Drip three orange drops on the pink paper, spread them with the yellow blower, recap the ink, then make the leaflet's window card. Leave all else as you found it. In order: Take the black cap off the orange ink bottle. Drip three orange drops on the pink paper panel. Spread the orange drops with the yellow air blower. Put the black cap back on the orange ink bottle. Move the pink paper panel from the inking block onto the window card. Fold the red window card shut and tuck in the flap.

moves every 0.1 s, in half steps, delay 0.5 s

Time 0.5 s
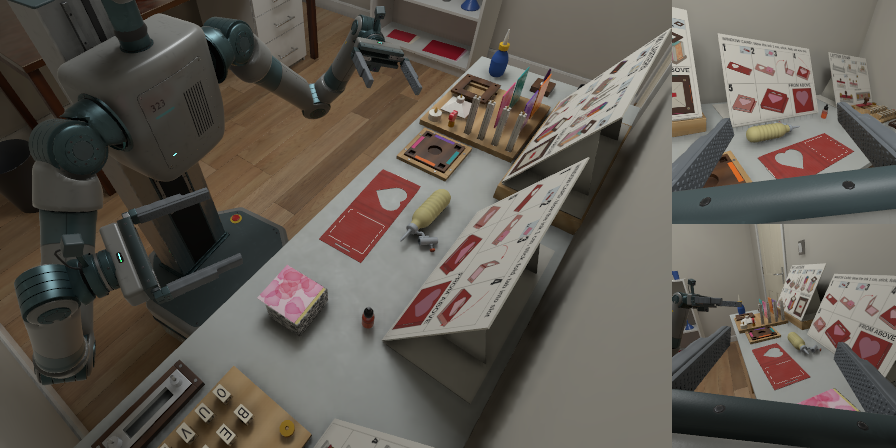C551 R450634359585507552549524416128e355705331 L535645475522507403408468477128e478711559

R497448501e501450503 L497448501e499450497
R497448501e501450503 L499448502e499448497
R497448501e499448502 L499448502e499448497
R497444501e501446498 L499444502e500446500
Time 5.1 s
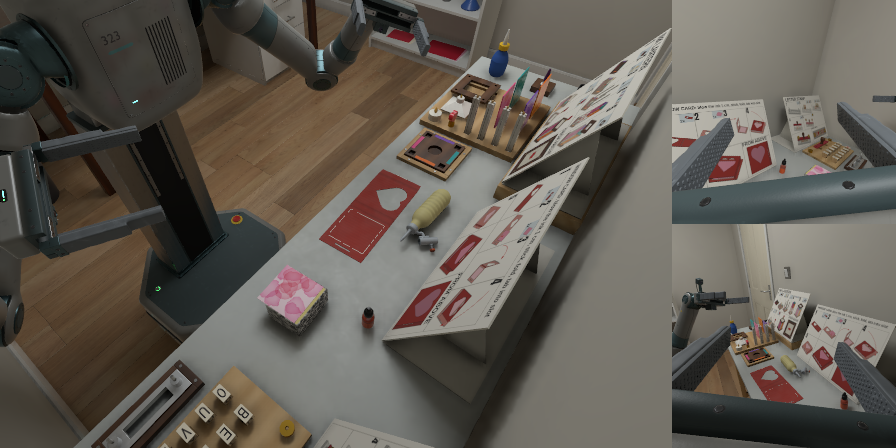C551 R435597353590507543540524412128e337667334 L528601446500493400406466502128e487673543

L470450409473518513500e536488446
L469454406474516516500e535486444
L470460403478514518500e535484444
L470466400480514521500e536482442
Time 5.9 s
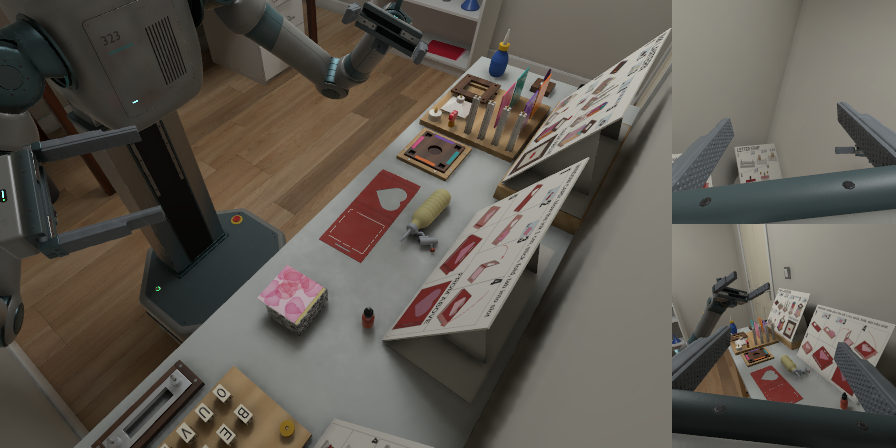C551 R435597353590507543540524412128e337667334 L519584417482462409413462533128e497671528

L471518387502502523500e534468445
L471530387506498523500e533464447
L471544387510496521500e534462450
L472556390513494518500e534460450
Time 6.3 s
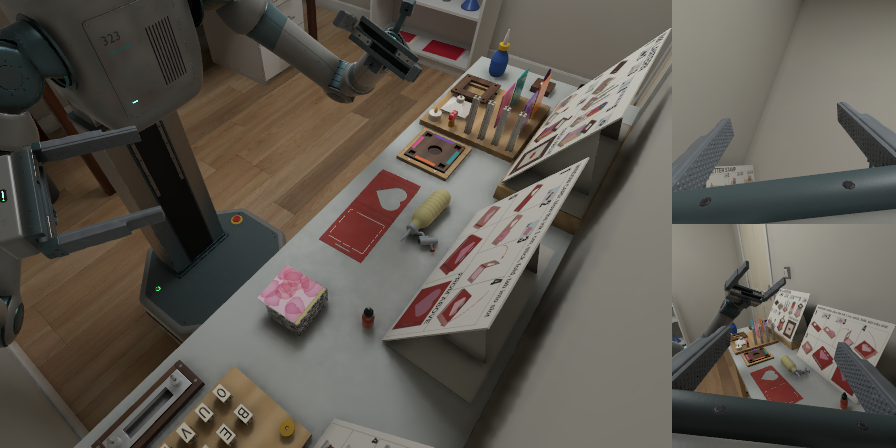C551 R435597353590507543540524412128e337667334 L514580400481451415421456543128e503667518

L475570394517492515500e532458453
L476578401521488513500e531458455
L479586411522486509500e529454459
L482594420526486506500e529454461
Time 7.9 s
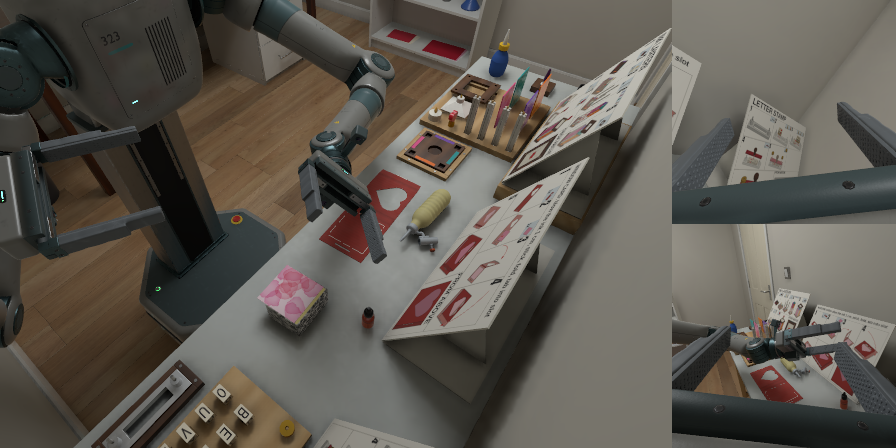C551 R435597353590507543540524412128e337667334 L503624342512479403430429507128e520645488

L510528503509494496500e504488491
L507518504506494496500e504492493
Le503494495
L501502503
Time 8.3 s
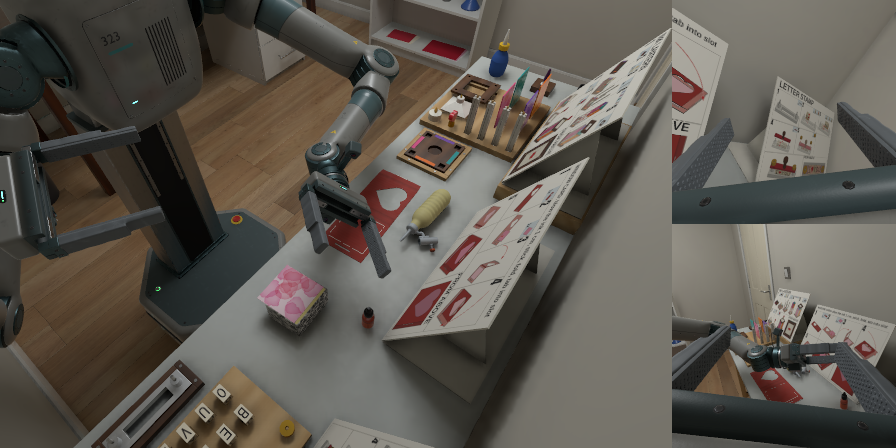C551 R435597353590507543540524412128e337667334 L506638340521491403426433491128e522640485

hold
hold
hold
hold
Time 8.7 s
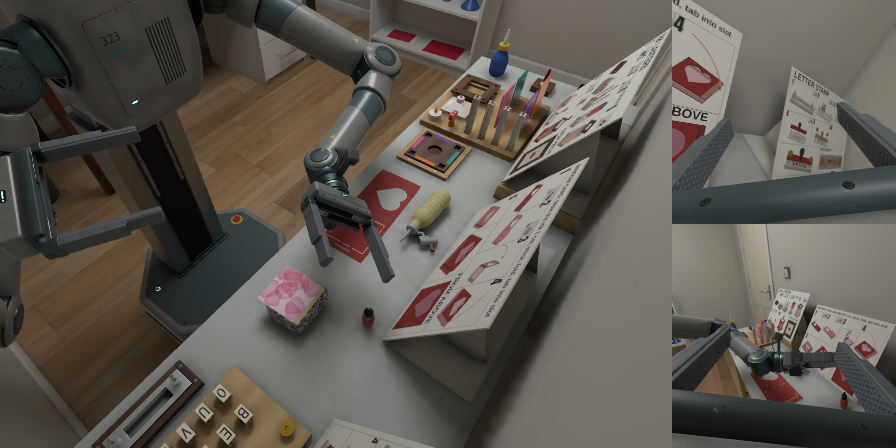C551 R435597353590507543540524412128e337667334 L508645340524496403425436484128e523638484

L500496504
L499496506
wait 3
R513514497498496499495 L502500501504498504497
R529532492496492498485 L504506502513496509490
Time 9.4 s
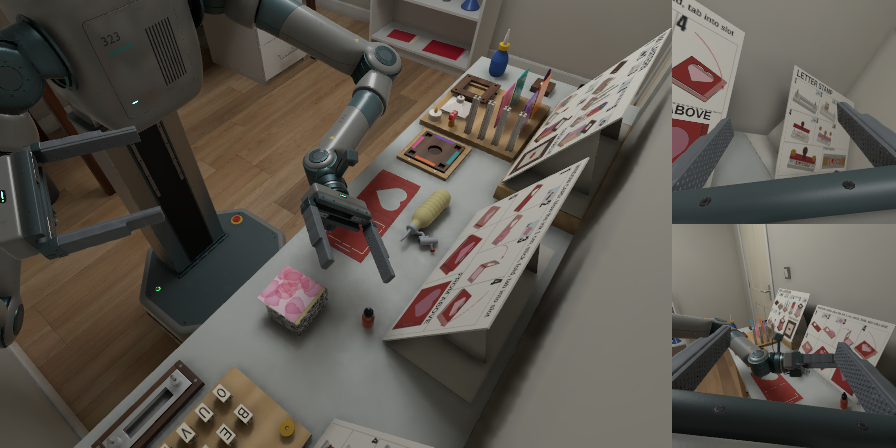C551 R435597353590507543540524412128e337667334 L508645341525496403424437483128e523637484

R550560485495488497500 L505512498523492516500
R569580478494484495490 L508520497532488521493
R580594475492480494500 L508522497538486523500
R583598472492478494490 L509524500539486524494
R583598472491480496500 L509524500541486525500
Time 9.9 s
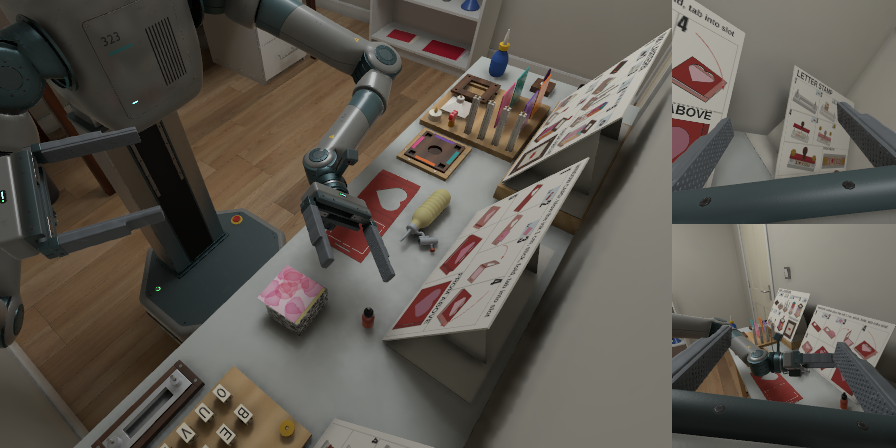C551 R435597352590507543541524412123e338668334 L508645341526497403425436482127e523637484

R583598472489480495490e572516518 L506524501541486525493
R583600472489480495500e576510513 L506522501541486525500
R583600472489480495490e579502508 L505522503540486527493
R583600472491480496500e579496499 L505524503540486527500
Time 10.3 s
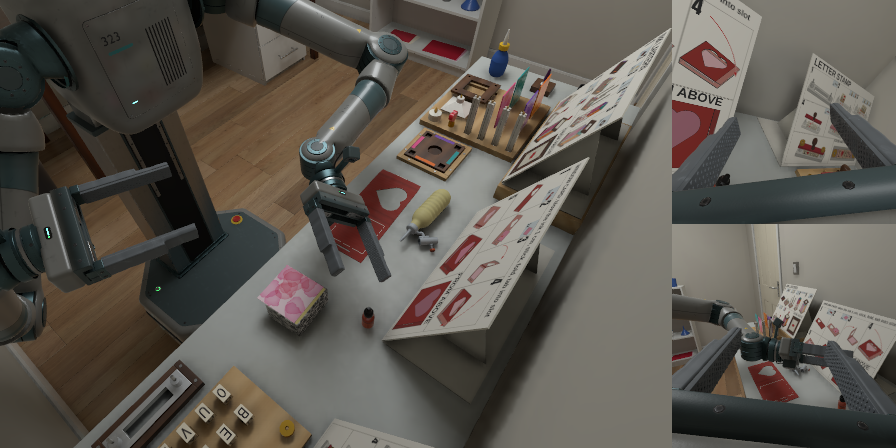C551 R445609349586506551549520415103e345674340 L509648340530515406433433468111e526628479

R583600472491480496490e581488494 L504522504540484527494
R583600472490480497500e584480488 L504522504539484524500
R581600471488480496490e589470484 L503520504539486524493
R581600471488480496500 L504520506538486526500
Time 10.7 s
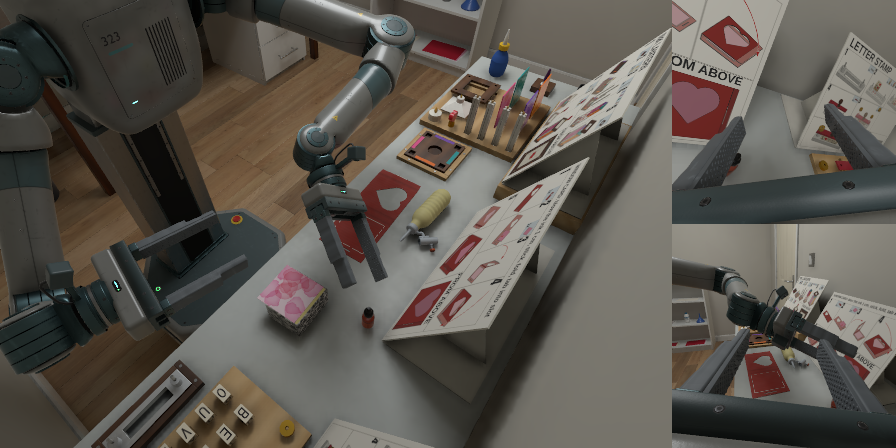C551 R459626343579505562561513422083e357677343 L511652339534540415447434448098e528614471

R579596472489482495495 L502518505540486527493
R567580478491484496500 L501518507540486527500
R553562484492488498500 L500516504540486527494
R530536490 L499516506538486526500
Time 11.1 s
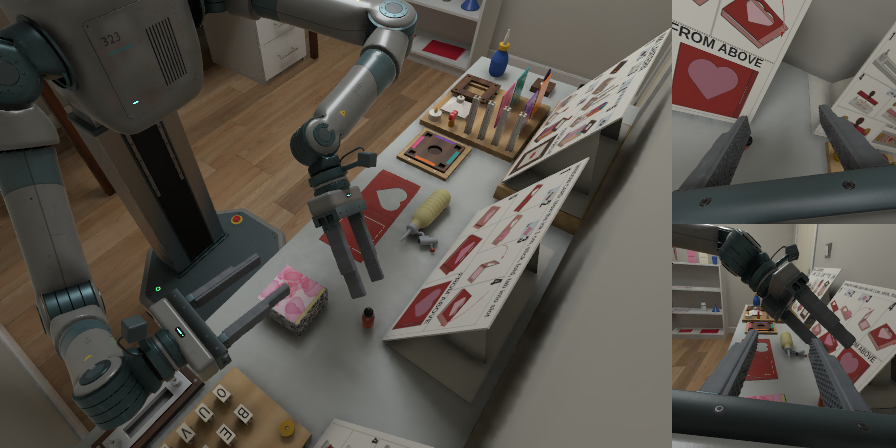C551 R474643338570506571571508430063e370676343 L512657339533563430462441429085e526602463

R514516498 L499514506538484526493
L498514508539486524500
L498514508539486524493
L499514506539486524500
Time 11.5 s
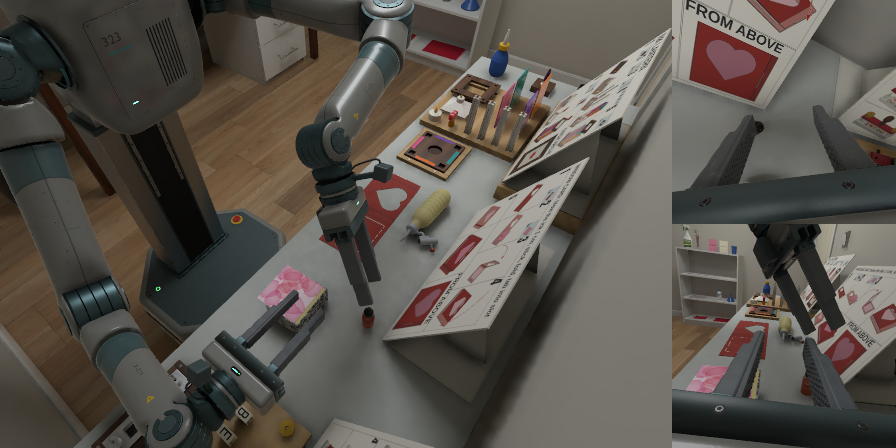C551 R487659333562507579579502438048e386669340 L513660340527582449476454414071e523595454

L499514506537486525497
L499510506532488521500
L496506507523490516500
L496502507513494509500
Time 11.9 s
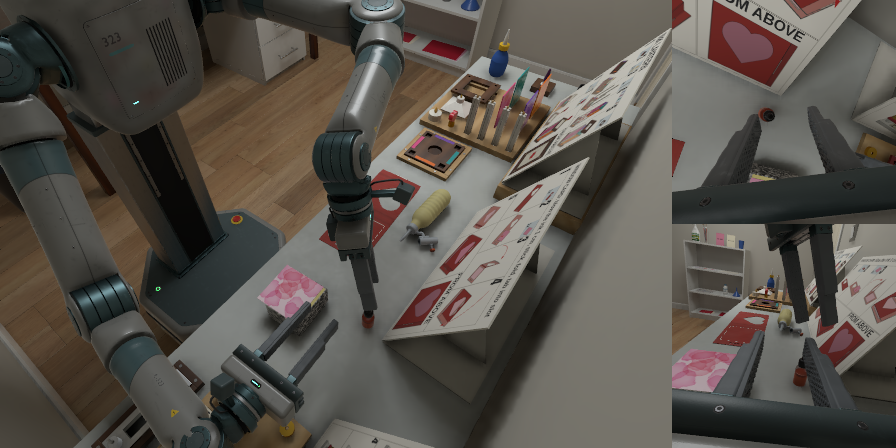C551 R491664331559509580580500441048e391665338 L513664340517594471490473404058e517593444

hold
hold
hold
hold
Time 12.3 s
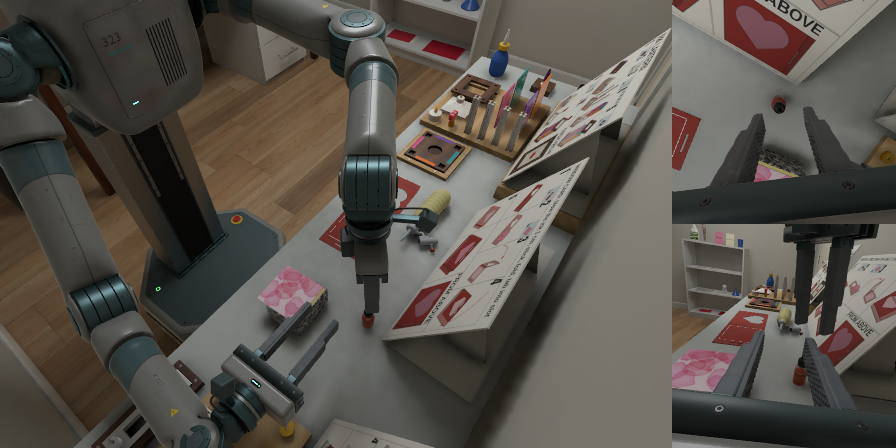C551 R491664331559509580580500440048e391665338 L513666341504600494500494400048e506594431

hold
hold
hold
R497496505
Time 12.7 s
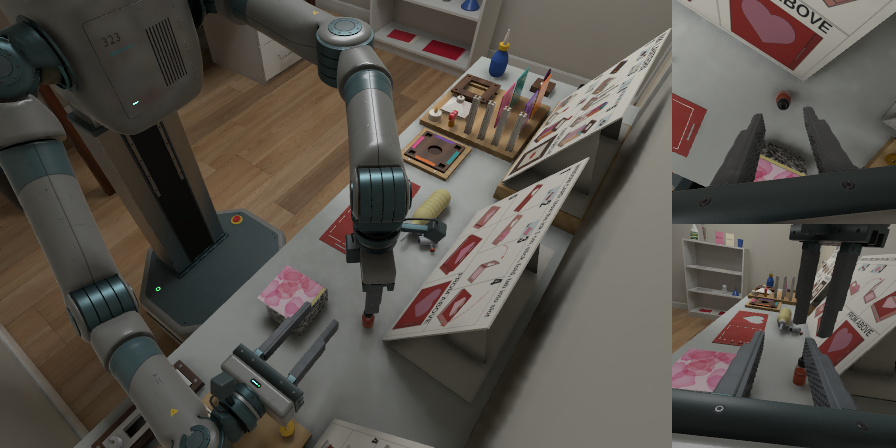C551 R491664331559509580580500440048e391666338 L513667341500600500503500400048e502595427

hold
hold
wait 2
L498514504
L498532504502500501497
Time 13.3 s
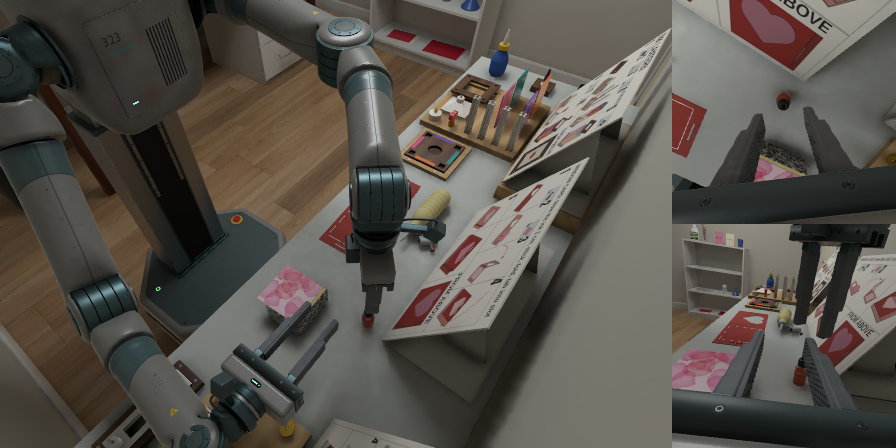C551 R491664332559509580580500440048e391666338 L513667341500600500503500400048e502595427

R501496503 L498558504
L498574504e481540488
L498572504
L499558506
L500538504
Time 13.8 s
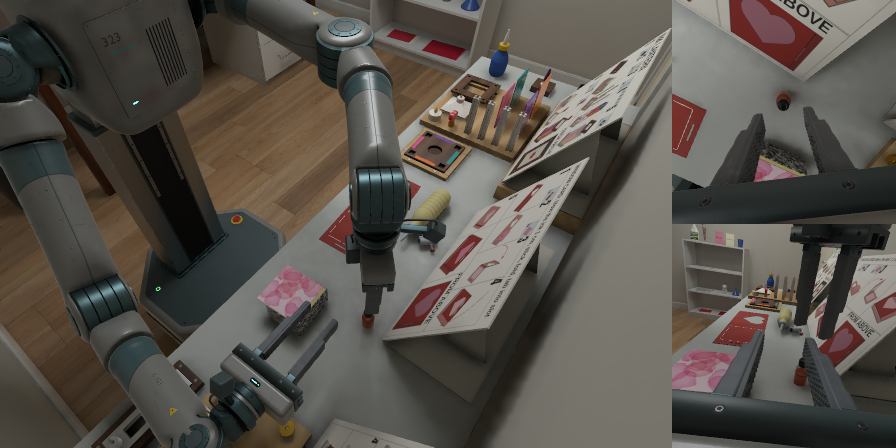C551 R491664332559509580580500440048e390666338 L513668341500600500503500400046e502595427

L498526504
R498498504
L498504504
hold
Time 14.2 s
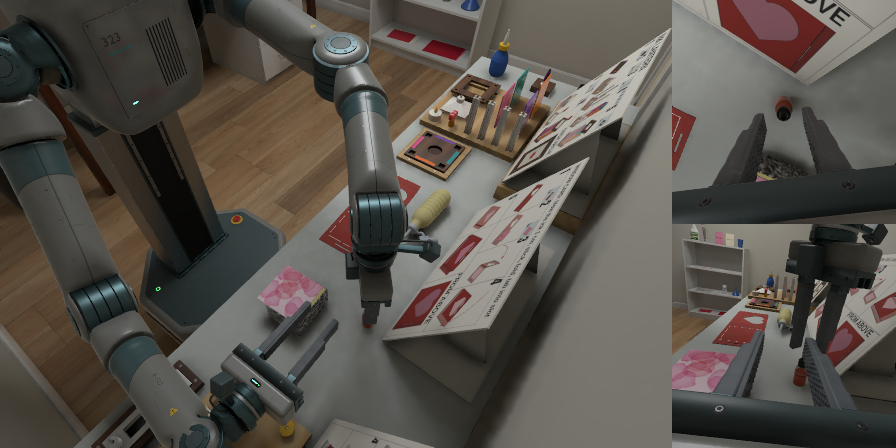C551 R491664332559509580580500440048e390666338 L513680341499600501503501400045e500601425

L500498504500500500495
hold
L498498504500500500495
hold
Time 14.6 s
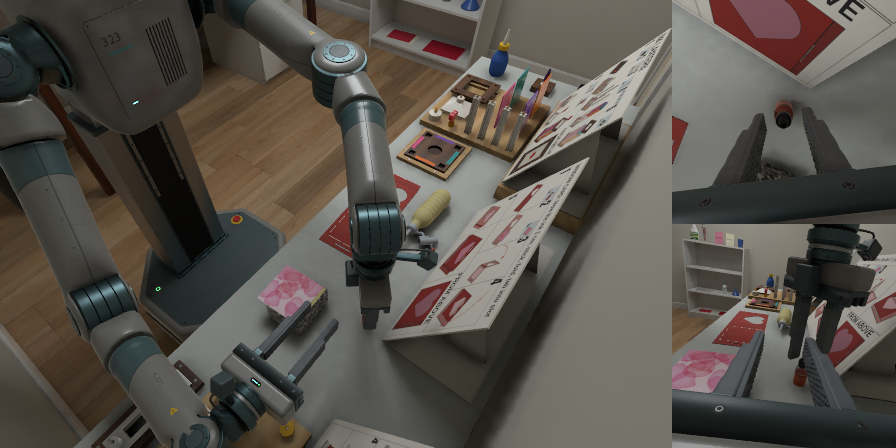C551 R491664332559509580580500440048e390666338 L512684341499600501503501400045e499604425

L498498504498500499495
hold
L500496504500500500495
hold
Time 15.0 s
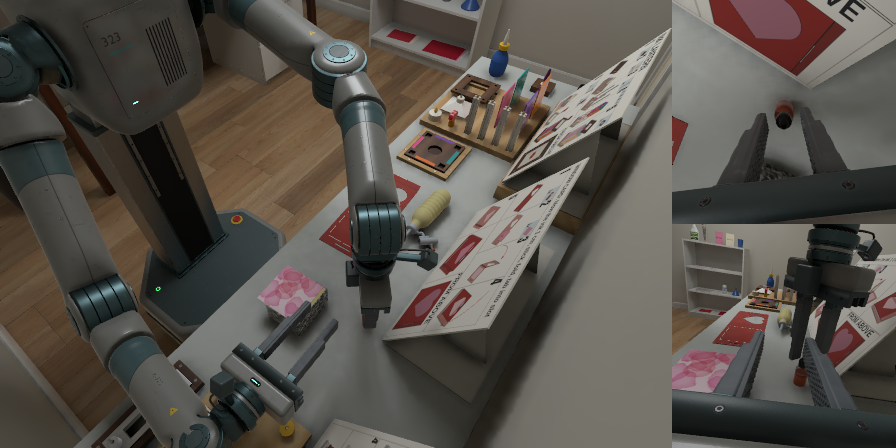C551 R491664332559509580580500440048e390666338 L513684341499600501503501400035e499605425

L498496504500500500495
hold
L500498504500500500495
L500498504
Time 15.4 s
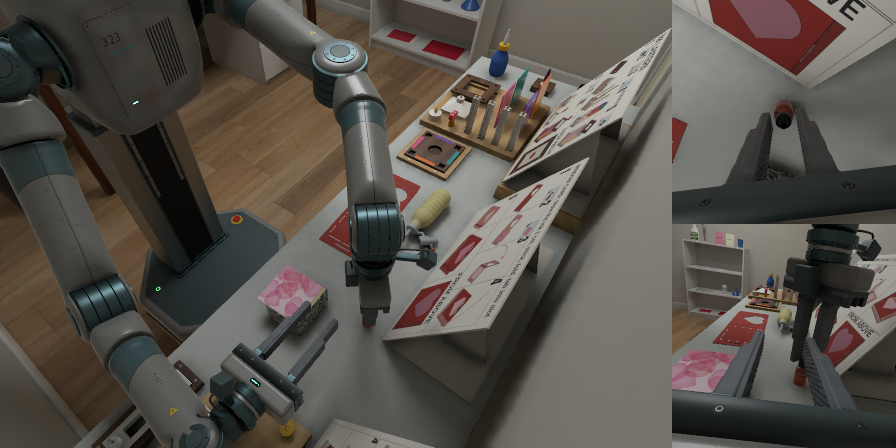C551 R491664332559509580580500440048e390666338 L512685341500600500503500400025e500605425

hold
hold
L498472504498504499495
L498444504498510499500
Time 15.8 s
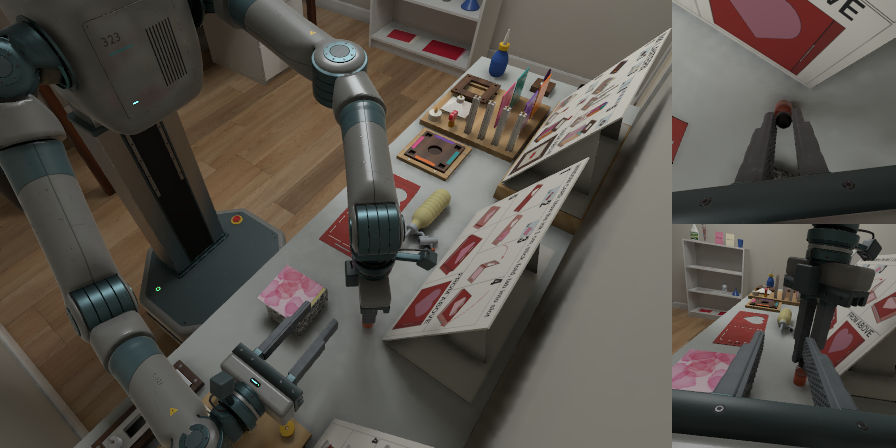C551 R491664332559509580580500440048e390666338 L512684341500600500503500400019e500605425

L492410503500518500504
L479394501500526500500
L449396499502532501500e495442493
L426410496500534500500e494448490
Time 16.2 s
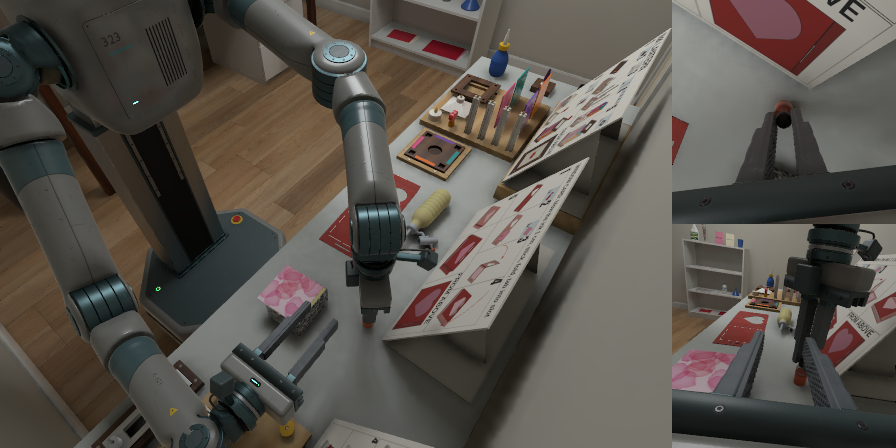C551 R491664332559509580580500440048e390666338 L513684341500600501502501400018e499605425

L417434496500530500500e488462487
L429454498500522500500e487474489
L455474500501514503500
L479486503501506503500
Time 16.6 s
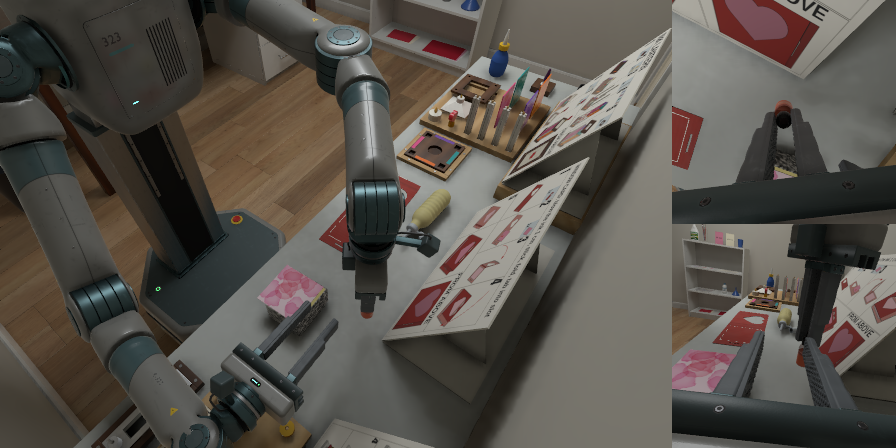C551 R491664332559509580580500440048e390666338 L511670341500600500492500400018e501598426

hold
hold
hold
R505498512 L499498502498500499500
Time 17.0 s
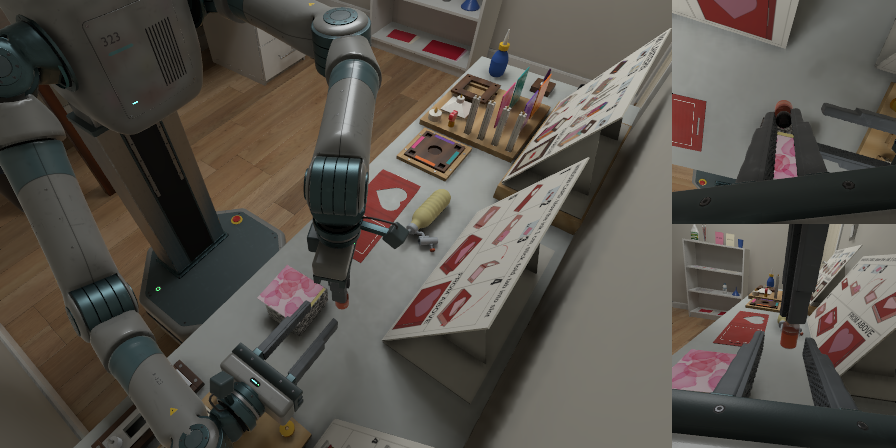C551 R491664332559509580580500440048e390666338 L499660340501600500476500403018e501590426

R513500522
R527502540
R537504552501500498500
R539504553e528506529
R534504548e527504527
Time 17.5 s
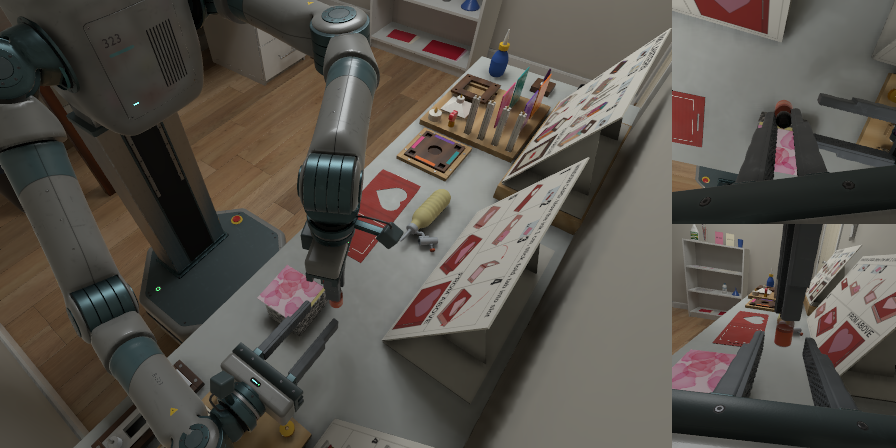C551 R491664332559509580580500440048e390666338 L497659340500600501474501404018e501589425

R524502537e521502520
R516500526
R508500515
hold
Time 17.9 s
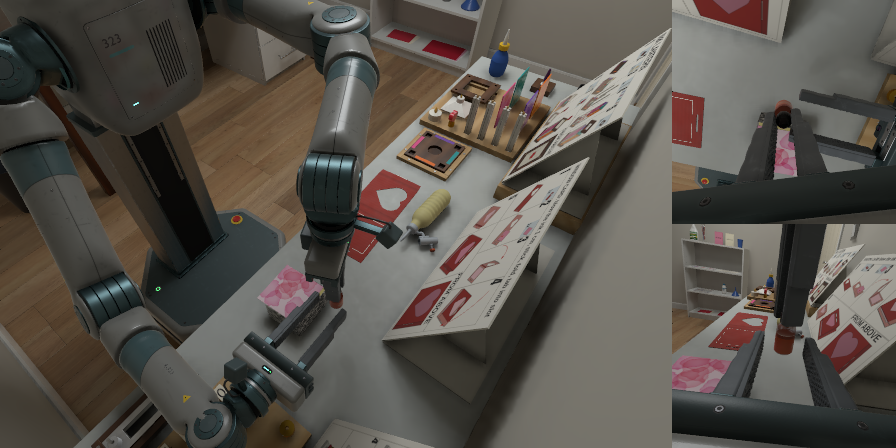C551 R495665338559509580580500440048e392668341 L497659340500600500474500404018e501589425

R500498504
R501496503498500499495
hold
R499496502500500500495
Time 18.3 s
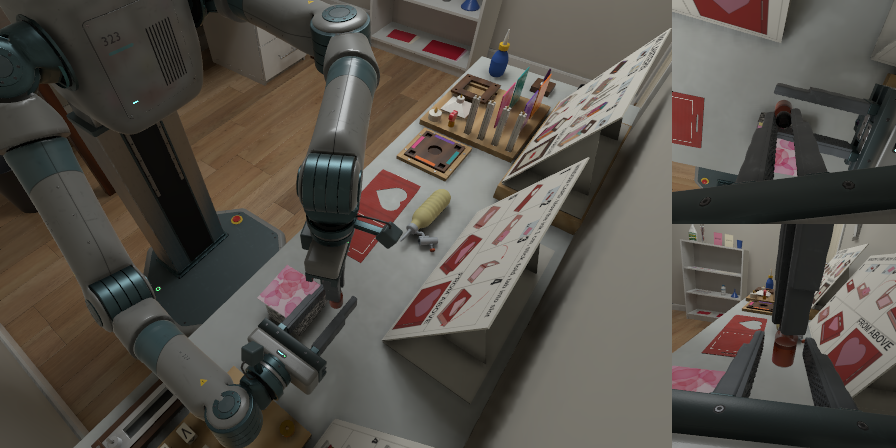C551 R500666343559508580580500440048e395669345 L497659340500600500474500404018e501589425

R498498504
R498498504500500500495
hold
R499496502498500499495
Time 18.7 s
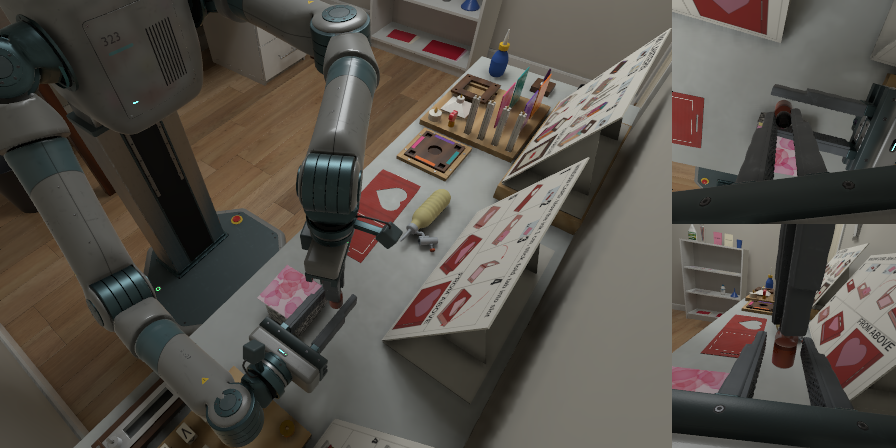C551 R500666344559508580580500440043e395669345 L497659340500600500474500404018e501589425

hold
R499498502500500500495
hold
R500498504500500500495
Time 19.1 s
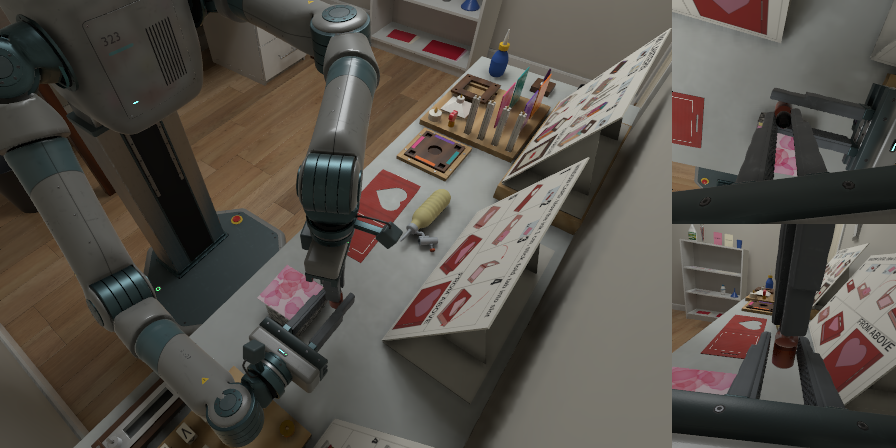C551 R500666344559508580580500440033e395669345 L497659340500600500474500404018e501589425

hold
R500498504500500500495
hold
R498498504499500502504
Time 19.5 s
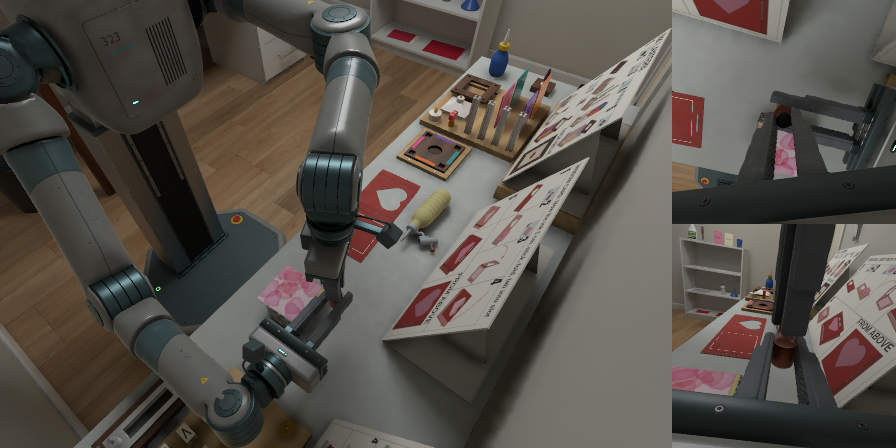C551 R500666344559508580580499440024e395669345 L497659340500600500474500404018e501589425

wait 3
L500496504498454499500
L501496503498410499500
L501496503500376500500
L499496502500364500500
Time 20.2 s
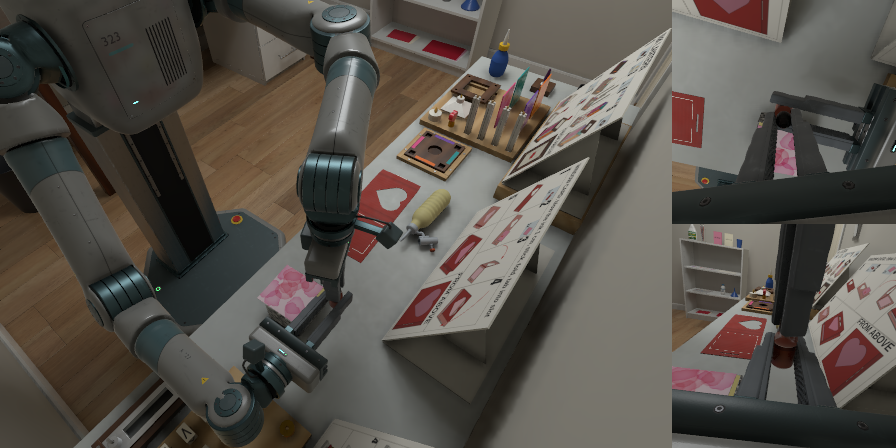C551 R500666344559508580580500440023e395669345 L497659340500600500474500404018e501589425

L498496504500360500500e494498495
Re507496499 L498496504500360500500
L500496504500360500500
R501496503 L500496504500360500500
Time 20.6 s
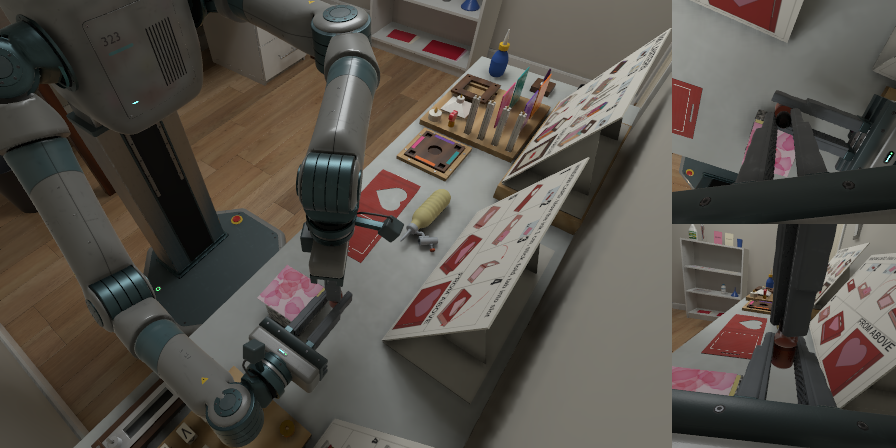C551 R500666344559509580580500441023e395669345 L497659340500600500494500400018e501589426

L498498504498360499500
L498498504498360499500
L498496504500360500500e495500497
L498496504500362500500
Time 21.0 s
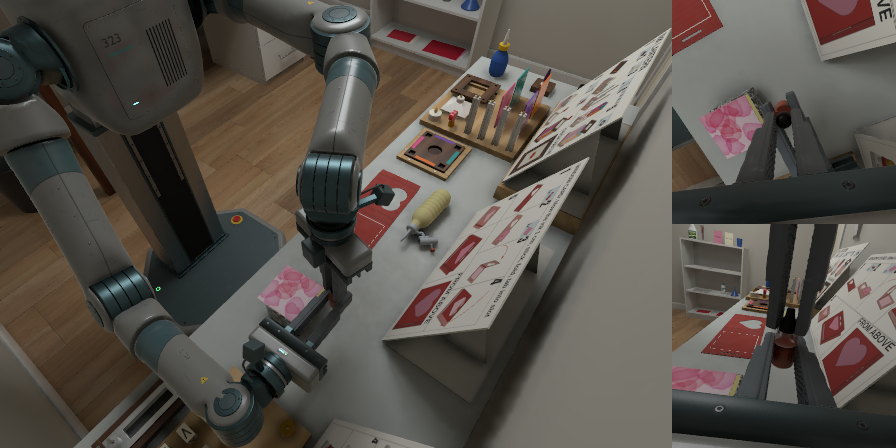C551 R500666344559509580580500440023e395670345 L497659340500600500567500426018e501589425

L498496504500362500500
R499498502500500500500 L498496504500360500500e495500497
Re506496496 L498498504497360501500
R501498503 L498496504497360501500e497494496
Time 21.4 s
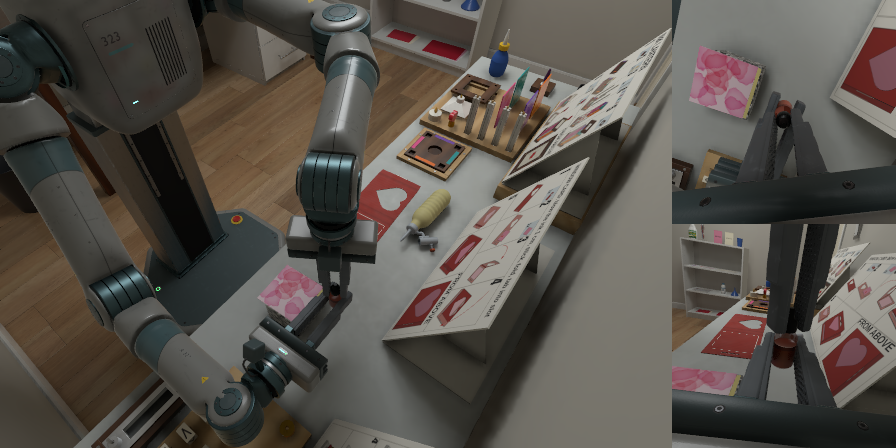C551 R500666344559509580580499440023e395669345 L497659340501600500600499498018e501589425

L498498504500360500500
L498494504500360500500
L496496503500360500500
L498496504497360501500e498498495
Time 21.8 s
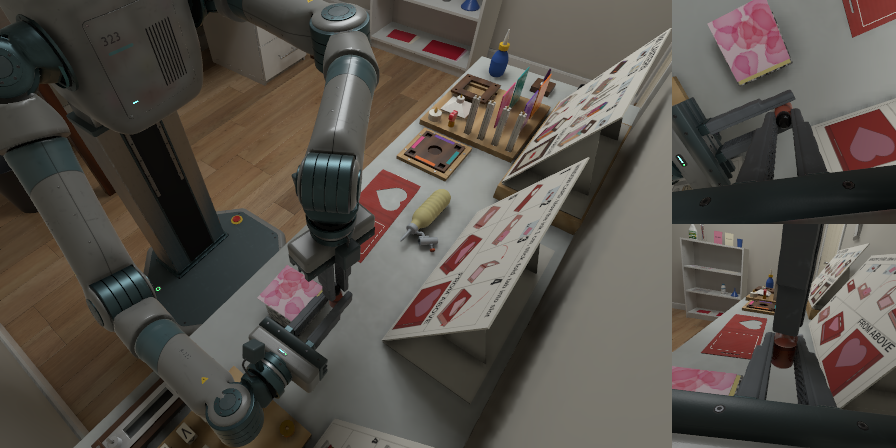C551 R500666344559508580580499441023e395669345 L497659340501600500570499571018e501588425

L498498504497360501500
L498496504499368502500
L498498504500406500500
L498498504500450500515
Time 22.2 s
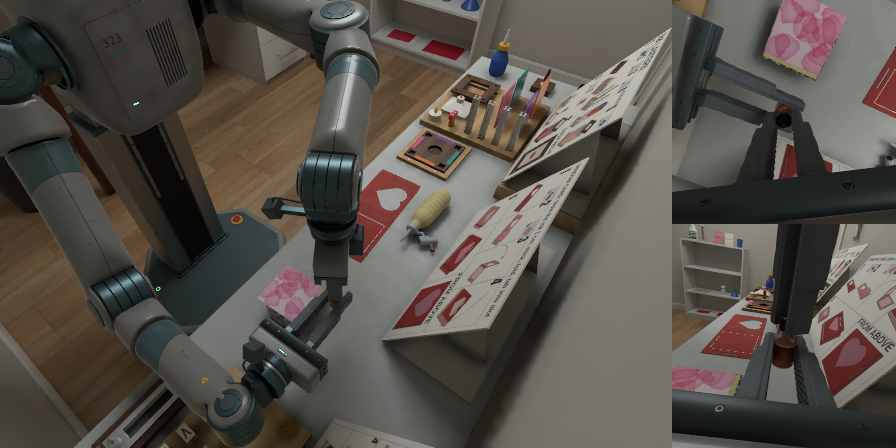C551 R500666344559508580580499441023e395670345 L497659340501600500496500600018e500587425

hold
hold
hold
L501498503500506500500
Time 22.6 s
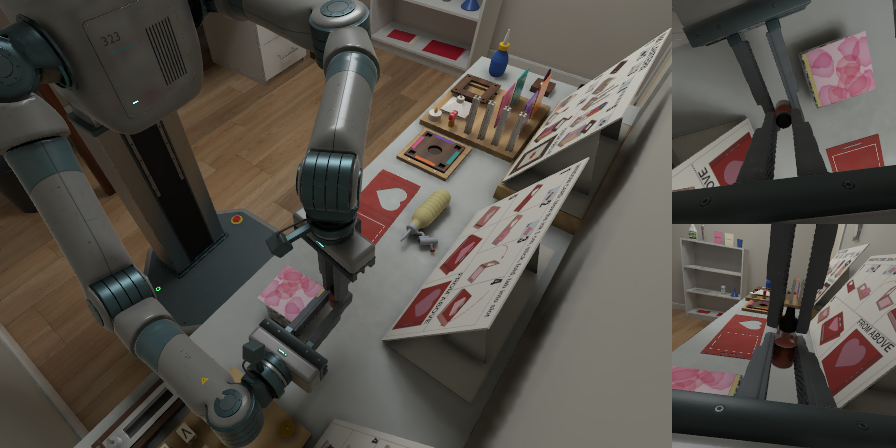C551 R500665344559508580580499441023e395669345 L497658340500600500425500566018e501587425

L499498502500540500500e493498496
L498498504500580500500
L498496504500610500500
L500496504500622500500
